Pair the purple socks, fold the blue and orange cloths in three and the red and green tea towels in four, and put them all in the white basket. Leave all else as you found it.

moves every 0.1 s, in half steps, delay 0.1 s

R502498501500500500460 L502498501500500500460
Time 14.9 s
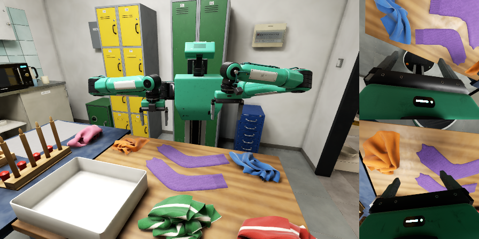C522 R467586451500600500600500497110e385543493 L553572435500600501400500502110e643531456

R503498495500502500460 L497500493500500500460
R503498485500508500460 L490502479500500500460
R505502472500514500474 L484508460500498500468
R507504458500520500500 L476512443
R508506450500526500500 L471518429500496500500
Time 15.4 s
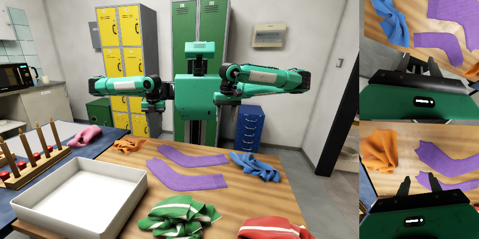C522 R468586447500600500600500490050e387543491 L550573429500600501400500502051e640531454

R510510444500532500500 L467526421497496501500
R510516444498534499500 L467534421497496501500e448516474
R510520446497534501500 L468540422497496501500e447518475
R510526451499534502500 L471546429497496501500e453528477
R509530455500536500500 L474554439497496501500e454532478
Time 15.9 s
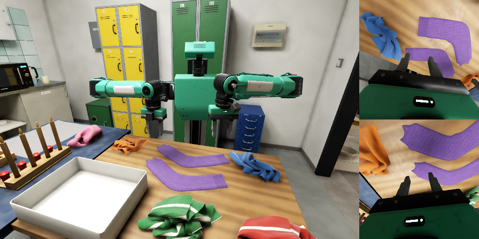C522 R470591432500600500592501461050e392543483 L541582408500600501400500498051e627535448

R509534462498536499500 L479558446499496502500e458530480
R506538470498534499500 L482560456499496502500
R504540476498534499500e510510485 L486562464497496501500
R504542481499534502500 L489566473497496501500
R504550488499532502500 L494572481497496501500
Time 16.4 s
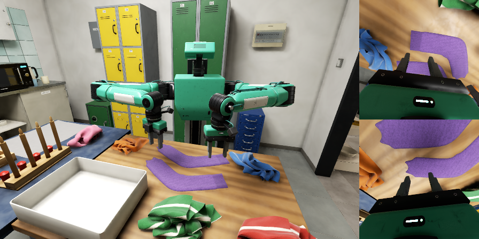C522 R471601423500600500575500434050e396546477 L536598395500600500400500494051e617543443

R503558495500526500500 L498576492
R503564499498516499500 L499574497500498500500
R502564501 L502568501
R501554503 L501554503e497528498
R502540501500500500500 L502540501e494516498
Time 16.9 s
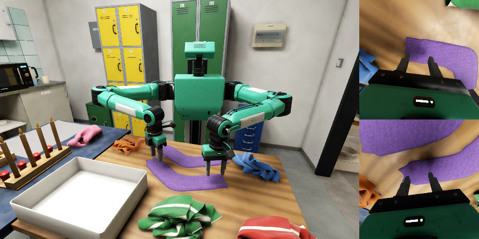C522 R472618421500600500564500423050e397552475 L535618393500600501400500492051e615554441

R503524502e503510495 L502522501
Re502500497
hold
L502500504
hold
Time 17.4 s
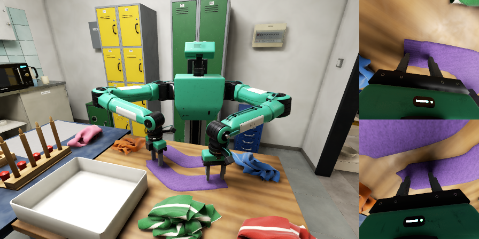C522 R472622421500600500564500423050e397554475 L535622393500600500400500492051e615556441

hold
hold
R502496504 L502494504
hold
R502496501 L503496502
R502496501
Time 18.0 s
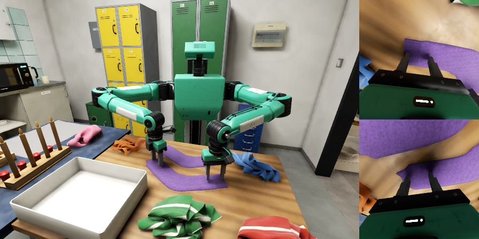C522 R472622422500600500564500423050e397554475 L535622393500600500400500492051e615556441

hold
hold
R502502501 L501502503
R502504501 L501504503
R502506501 L502506501
R501506503 L502506501
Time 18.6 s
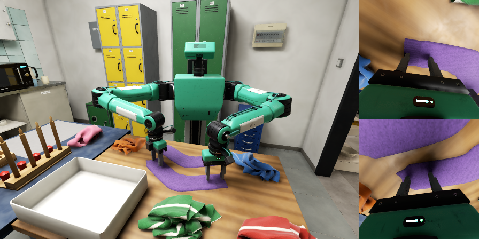C522 R472622421500600500564500423050e397554475 L535623393500600500400500492051e615556441

R501506503 L502506501
R502504501 L501504503
hold
hold
L503498502
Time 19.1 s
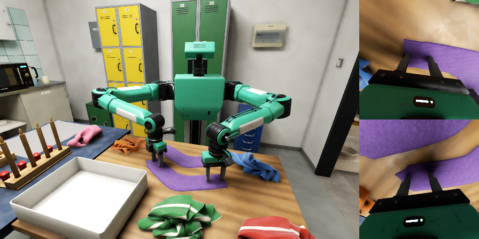C522 R472624421500600500564500423050e397555474 L535624393500600500400500492051e615557441

R501500503 L503500502
R501502503
L502502501
R502500501
hold
hold
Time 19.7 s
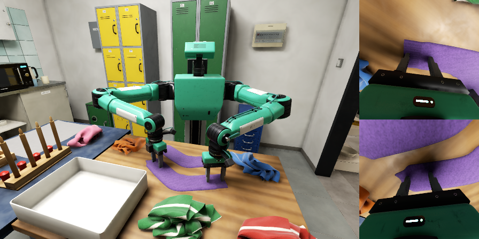C522 R472625421500600500564500423050e397555475 L536625393500600500400500492051e616557441

R502502501 L501502503
hold
R502502501
L502500501
hold
hold
L502502501
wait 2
R506502499500500500490 L494502501500500500490
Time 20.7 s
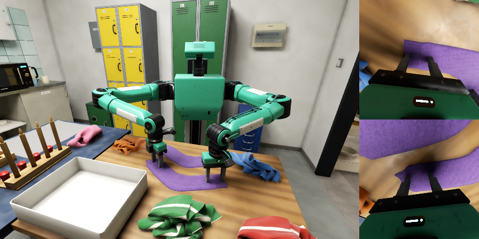C522 R472625421500600500564500423050e397556474 L536625393500600500400500492051e615558441

R509502494500500500490 L490502500500500500490
R506502495500500500497 L493502500500500500496
L499502502
R502502501
L501502503500500500497
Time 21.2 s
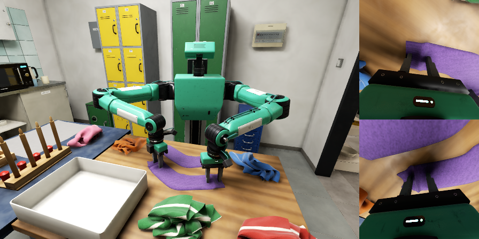C522 R473625420500600500564500423037e398556473 L534625393500600500400500492039e614558441

hold
hold
R505502496500500500490 L496502502499500502490
R507502493 L492502502
R506502495500500500497 L493502500500500500500
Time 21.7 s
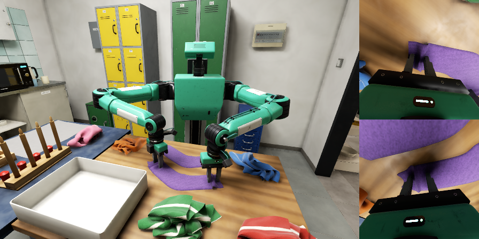C522 R473625420500600500564500423028e398556473 L534625393500600500400500492026e614558441

hold
hold
L501502503
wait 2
R507502497500500500490 L494502501500500500490
R509502494 L489502502500500500490
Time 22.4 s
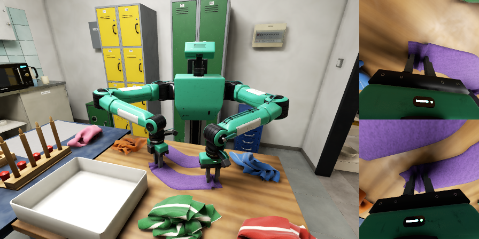C522 R474625419500600500564500423024e399556472 L533625393500600500400500492026e612558440

R506502495500500500497
R503502499500500500493 L499502502500500500497
R502502501
R502502501500500500508
hold
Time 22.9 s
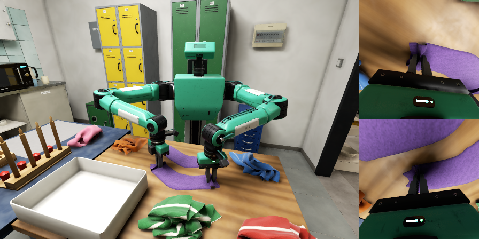C522 R475625418500600500564500423006e400556471 L531625393500600500400500492013e611558440

hold
R501502503
R502502501500500500493 L500502500500500500494
R504502498500500500493 L497502501500500500494
R505502496 L494502501499500502495
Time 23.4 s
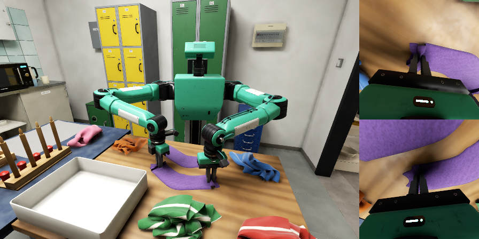C522 R475625418500600500564500423005e400556471 L531625393500600500400500492005e611558440

hold
R503502499 L499502502
hold
L499502502500500500490
hold
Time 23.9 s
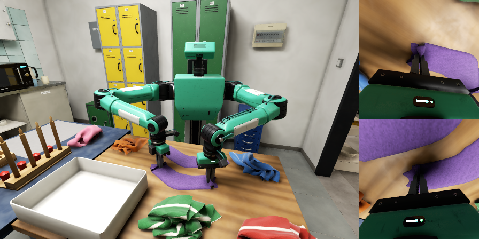C522 R476625417500600500564500423005e401556470 L530625393500600500400500492004e610558440

hold
R502492501 L501490503
R502478501 L501478503
R502460501 L501460503
R502446504 L502448504
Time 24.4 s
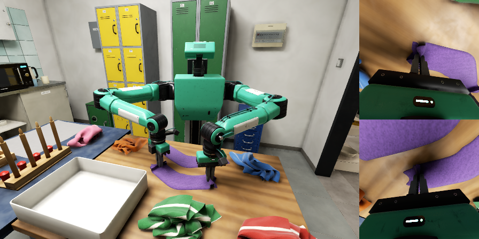C522 R476622417500600500564500423005e401555471 L530623393500600500400500492004e610557440

R503438507 L504438505
R503434509e503466502 L505434511
R508436520 L508436520
R513442533 L512442532e517466507
R517450546 L515450545
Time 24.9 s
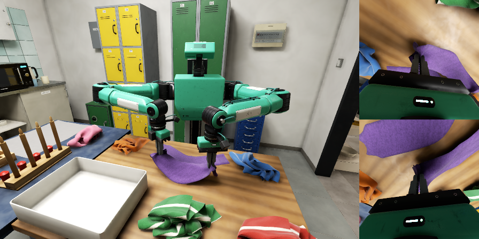C522 R477606420500600500563500423005e400548472 L531607396500600500400500492004e612550441

R518458551 L518458551
R517474556500498500500 L521474558502498501500
R517488556500496500500 L522490564502496501500
R517496556500494500500 L520498567500494500500
R514500553502492501500 L519500564501494498500e532494510
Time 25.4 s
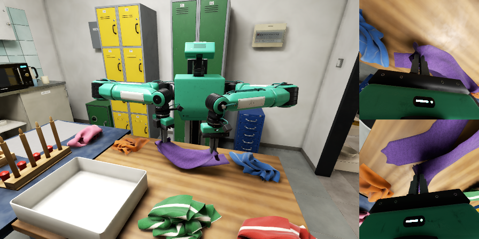C522 R481599434500600500565499424005e398544475 L536600410500600499401500490004e622545444

R510504546502494501500 L516502557503494499500e528494509
R509504536500496500500 L513504548502496501500
R508504527500496500500 L511506537500496500500
R506502519 L508502527
R504500512 L504500515
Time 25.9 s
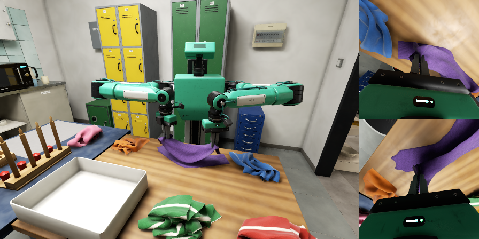C522 R483600443500600500569500427005e397544477 L539601423500600499401500485004e629543446

hold
hold
hold
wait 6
R499504497 L501504498
R499510494 L499510494
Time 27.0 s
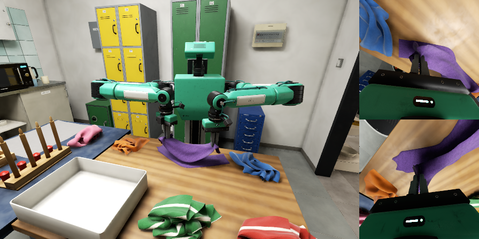C522 R483600444500600500569500427005e397544477 L539601424500600500401500485004e630543447

R498516492 L498516492
R498522489 L498520489
R498528492 L498528492
R499532497e503510495 L498532496
R502532504 L502532504
